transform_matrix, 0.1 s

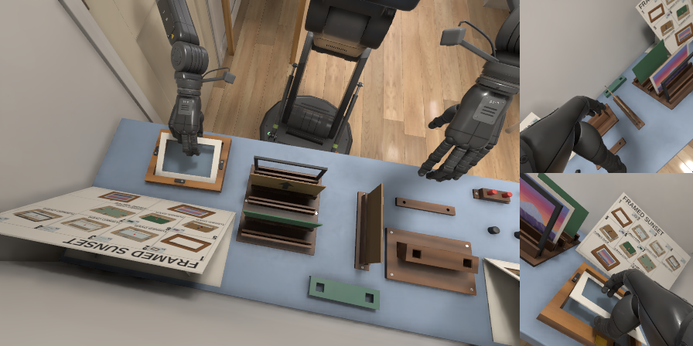R 493 -283 813, 25 6 -97, 94 21 26, 43, tips 15 17 124, 24 75 125, 6 75 125, -10 40 66, -21 39 60. L 398 246 993, 0 0 -100, -100 0 0, 96, tips 15 12 123, 21 -106 124, 4 -106 125, -13 -107 122, -28 -104 102. Base. Camera 735 -5 1446, -33 -12 -94, -35 94 1
right matrix: -0.221 0.942 0.252 0.493 0.975 0.213 0.060 -0.283 0.003 0.259 -0.966 0.813; gripper: 0.043; thumb: 0.015 0.017 0.124; index: 0.024 0.075 0.125; middle: 0.006 0.075 0.125; ring: -0.010 0.040 0.066; little: -0.021 0.039 0.060
left matrix: 0.001 -1.000 -0.001 0.398 -1.000 -0.001 0.000 0.246 0.000 0.001 -1.000 0.993; gripper: 0.096; thumb: 0.015 0.012 0.123; index: 0.021 -0.106 0.124; middle: 0.004 -0.106 0.125; ring: -0.013 -0.107 0.122; little: -0.028 -0.104 0.102
base: 0.000 0.000 0.000

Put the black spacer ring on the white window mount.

right matrix: -0.221 0.946 0.235 0.494 0.975 0.213 0.061 -0.282 0.008 0.243 -0.970 0.808; gripper: 0.049; thumb: 0.015 0.014 0.124; index: 0.024 0.079 0.125; middle: 0.006 0.078 0.125
